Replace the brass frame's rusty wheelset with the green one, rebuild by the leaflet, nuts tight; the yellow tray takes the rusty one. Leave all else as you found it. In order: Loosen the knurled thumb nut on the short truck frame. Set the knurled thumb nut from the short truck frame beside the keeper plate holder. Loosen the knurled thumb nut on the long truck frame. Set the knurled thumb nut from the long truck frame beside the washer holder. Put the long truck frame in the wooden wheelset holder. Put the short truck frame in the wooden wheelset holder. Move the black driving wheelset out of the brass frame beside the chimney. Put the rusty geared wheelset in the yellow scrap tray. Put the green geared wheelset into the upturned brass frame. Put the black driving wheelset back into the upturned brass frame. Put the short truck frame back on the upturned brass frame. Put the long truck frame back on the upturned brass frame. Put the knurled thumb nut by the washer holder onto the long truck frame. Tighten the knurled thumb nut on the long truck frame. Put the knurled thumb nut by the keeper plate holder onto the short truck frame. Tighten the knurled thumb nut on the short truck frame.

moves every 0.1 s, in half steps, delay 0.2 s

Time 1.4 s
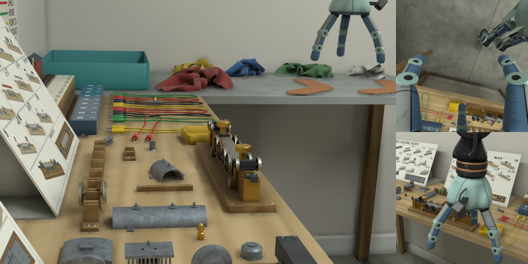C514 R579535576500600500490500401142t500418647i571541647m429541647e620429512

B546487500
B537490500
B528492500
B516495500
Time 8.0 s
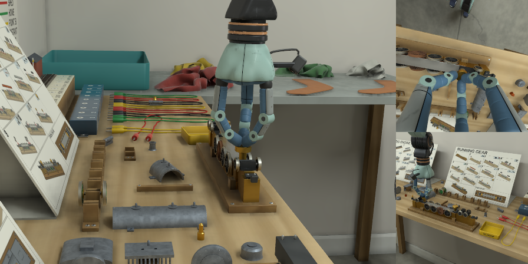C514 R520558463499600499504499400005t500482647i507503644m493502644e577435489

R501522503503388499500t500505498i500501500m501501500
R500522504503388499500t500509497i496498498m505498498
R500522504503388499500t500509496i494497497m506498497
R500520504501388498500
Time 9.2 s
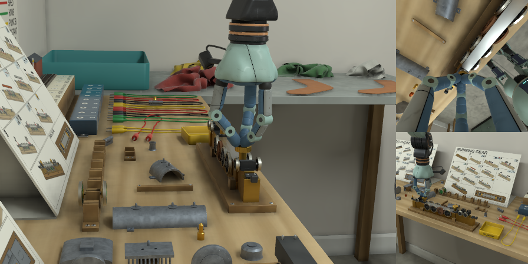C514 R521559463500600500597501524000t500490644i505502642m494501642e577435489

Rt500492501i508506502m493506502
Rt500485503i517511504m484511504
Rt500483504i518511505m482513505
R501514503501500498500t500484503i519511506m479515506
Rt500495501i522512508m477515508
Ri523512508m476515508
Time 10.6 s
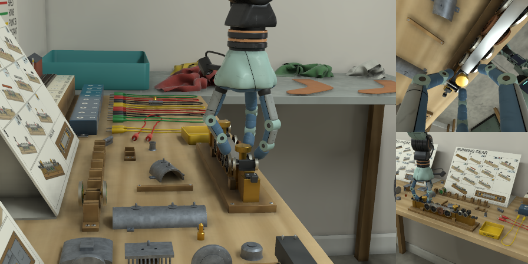C514 R521561463500600500597500524048t500473647i534519649m474517647e576436489

Rm500499500
R500498500m499500500
R500488500
R500478500
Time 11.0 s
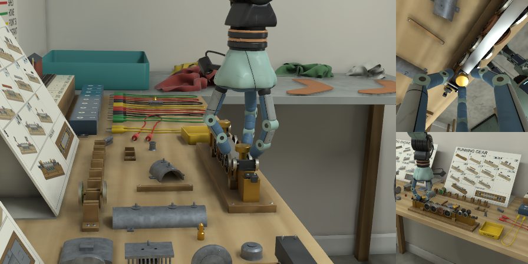C514 R521561463500600500597500524037t500473647i524514647m478513647e576436489

R500474500
R500476500
R500486500
hold
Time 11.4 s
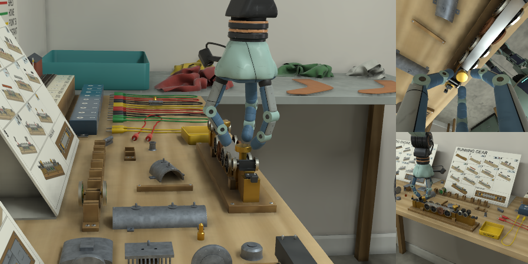C514 R521556463500600500597500524037t500473647i523514647m477513647e579434490

hold
R500500500500510500500
R500500500500520500500
R500500500500534500500
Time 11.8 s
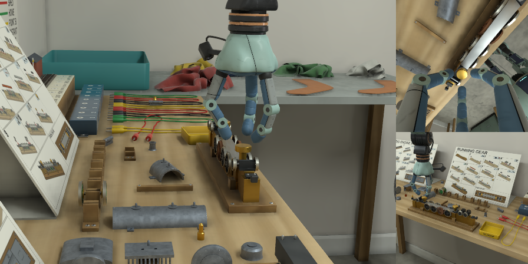C514 R521555463500600500597500523037t500473647i523514647m477513647e579434490

R500500500500550500500
R500500500500564500500
R501500498500574500500
R501500498500580500500
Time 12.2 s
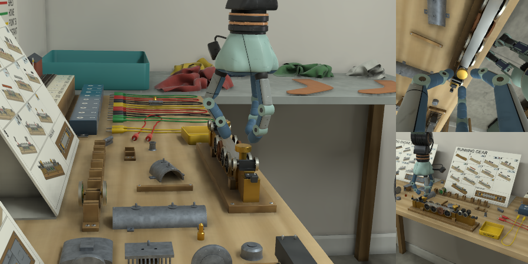C514 R521555463500600500600500492037t500473647i523514647m477513647e579434490

R500500500500584500500
R500500500500584500500
R500500500500582500500
R500502500500582500500
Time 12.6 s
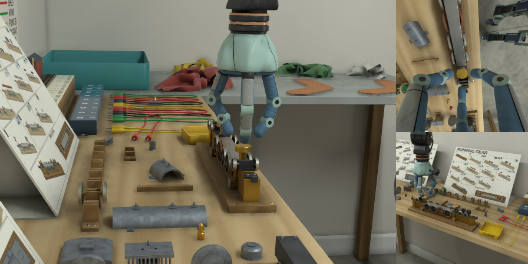C514 R521555463500600500577500436037t500473647i523514647m477513647e579434490

R500502500500582500500
R500500500500582500500
R500500500500582500500
R500500500500582500500
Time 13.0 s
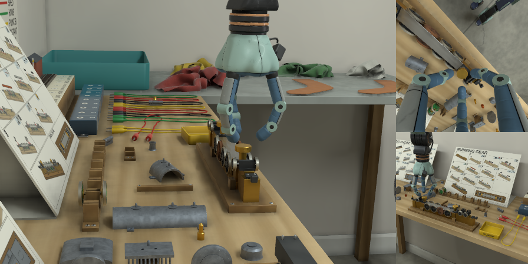C514 R521555463500600500524500403037t500473647i523514647m477513647e579434490

R500500500500584500500
R500500500500584500500
R500500500500582500500
R501500498498582499500
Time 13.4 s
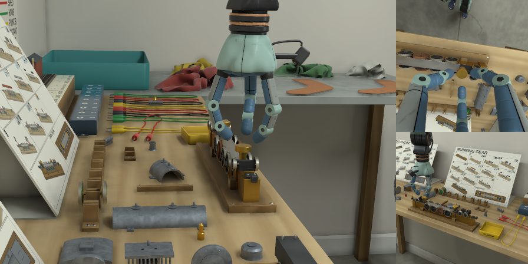C514 R521555463500600500462500408037t500473647i523514647m477513647e579434490

R501500498500584500500
R500500500500582500500
R500500500500580500500
R500500500500570500500
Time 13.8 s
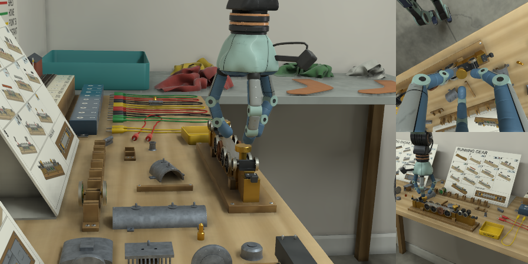C514 R521555463500600500415500447037t500473647i523514647m477513647e579434490

R500500500500558500500
R500500500500542500500
R500500500500526500500
R500500500500512500500
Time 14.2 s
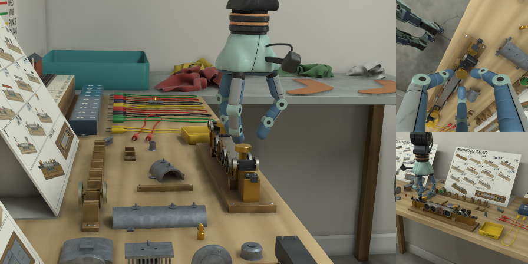C514 R521555463500600500400500494037t500473647i523514647m477513647e579434490

hold
hold
R500512500t500501500i499499500m501500500
R500524500t500505498i494496498m506496498
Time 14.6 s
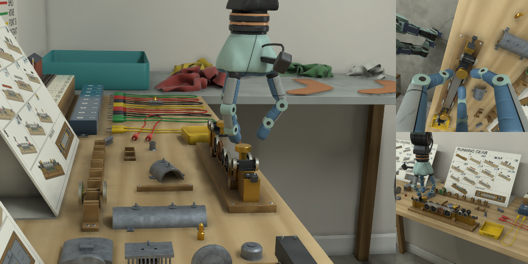C514 R521555463500600500400500502037t500473647i523514647m477513647e579434490

R499528502t500503500i497498500m502499500
R499526502t500506498i492496497m508496497
R501516503t500499500i501500500m500501500
Rt500499501i501501501m499501501
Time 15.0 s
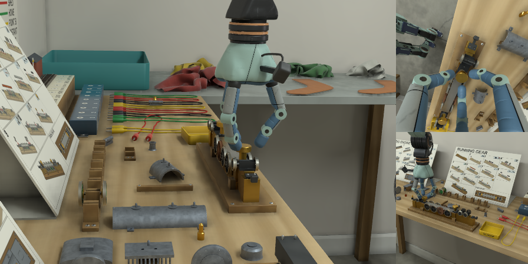C514 R521560463500600500400500502029t500477646i520511646m480511646e576436489

R500500500t500498501
hold
Rt500505500i496498500m504497500
Ri495497500
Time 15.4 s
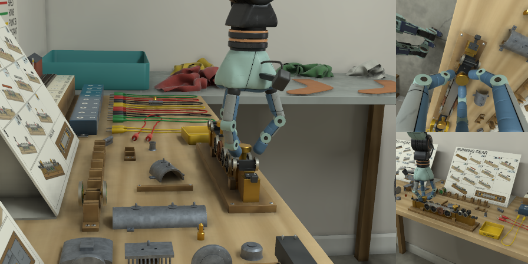C514 R521561463500600500400500502030t500476647i520512647m480512647e576436489

R500500500499498502500t500505500m505497500
R500500500499496502500t500505500i495497500m505497500
R500500500500488500500t500501499i498499499m501499499
R500500500501452498500t500507497i491495495m508495495
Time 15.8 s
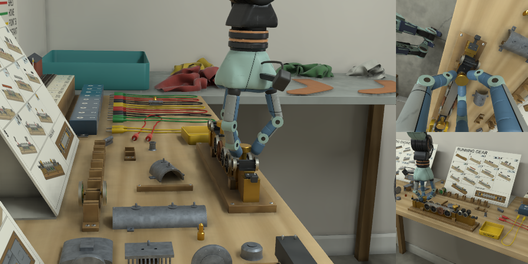C514 R521561463499600500400499500022t500481647i516510647m484509647e576436489

R500500500500410500500t500513493i484490490m516491490
R500500500500392500500t500517492i480487487m521489487
R500498500500388500500t500516492i481487488m520490488
R500498500500390500500
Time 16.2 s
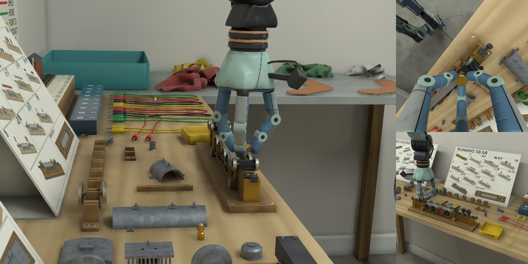C514 R521561463500600500416500446018t500482646i515510646m485508646e576436489

R500498500500390500500
R500498500500390500500
R500498500500390500500
R500498500500390500500
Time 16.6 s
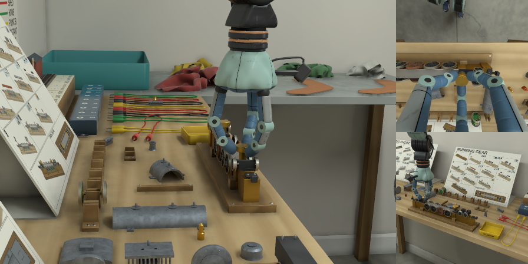C514 R521561463500600500484500401018t500482646i514510646m485508646e576436489

R500498500500390500500
R500498500500388500500
R500498500500386500500
R500498500500388500500
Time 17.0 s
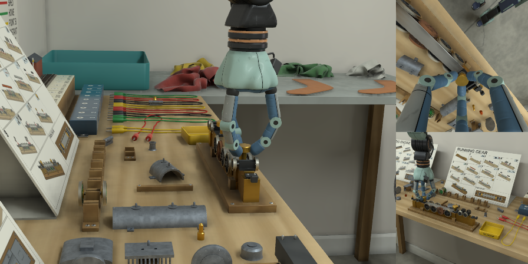C514 R521561463501600500562500422018t500483646i514510646m485508646e576436489

R500498500500390500500i482486488m520491488
R500498500500388500500
R500498500500396500500
R499498502500438500500
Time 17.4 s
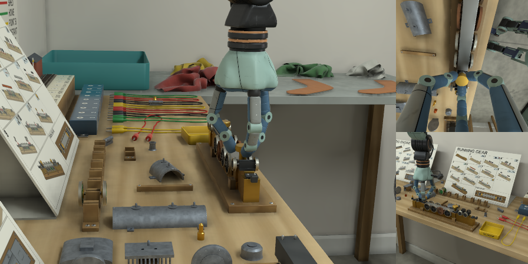C514 R521561463501600500600499495018t500483646i515509646m485508646e576436488

R499498502500478500500
hold
hold
R500498500500502500500t500511495i486489492m515493492
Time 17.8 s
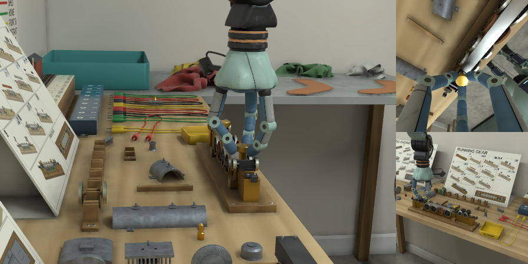C514 R521561463501600501597499524018t500483646i515509646m485508646e576436488

Rt500504499i495496498m505497498
R499498502500504500500t500499500i501501500m499500500
R499498502500514500500t500497500i503502500m497502500
R500500500500550500500t500496499m497502499
R500500500500588500500
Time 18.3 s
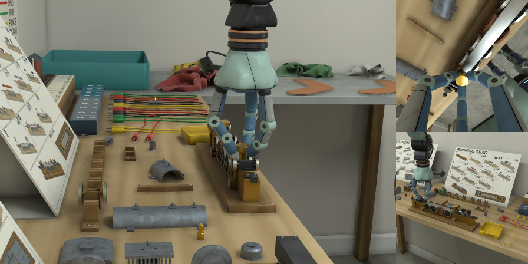C514 R521561463501600501598499521021t500481647i516510647m484509646e576436488

R500500500500606500500t500499500
R500500500500608500500t500499501i502501500m499500501
R500500500500610500500m499501501
R500500500500608500500m499501501
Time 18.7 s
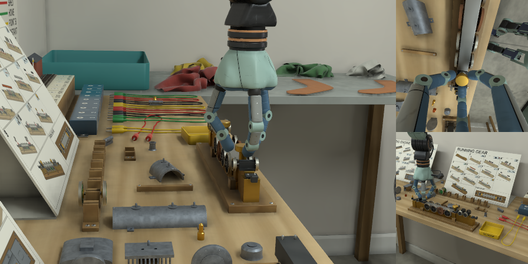C514 R521561463501600500590499456027t500478646i518511647m481511645e576436489

R500500500500608500500t500499500i501500500
R500498500500610500500
R500498500500610500500m499500500
R500500500500608500500
